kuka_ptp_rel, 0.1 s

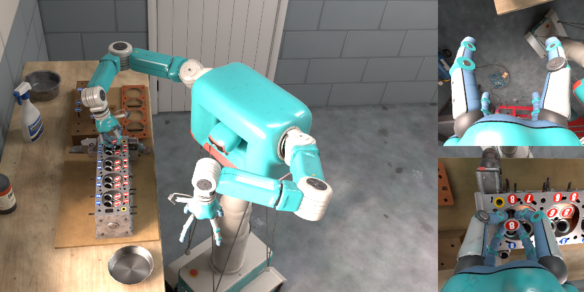R joints 55 78 -50 110 107 -90 32, 381 -326 157, -19 24 -95, 97 21 -14, 22, tips 0 -16 122, 17 0 122, 0 19 123, -16 0 122. L joints 99 68 -74 96 -70 98 -39, 460 278 311, 0 0 -100, 0 -100 0, 126, tips 0 73 123, 73 0 123, 0 -73 123, -73 0 123. Torso joints 492. Base. Camera 1070 911 1441, -52 -52 -68, -75 66 8

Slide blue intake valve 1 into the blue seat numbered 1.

R: PTP_REL {A1 0.47, A2 0.39, A3 0.41, A4 -0.34, A5 0.68, A6 -0.75, A7 -0.27}
R: GRIP(50.0)
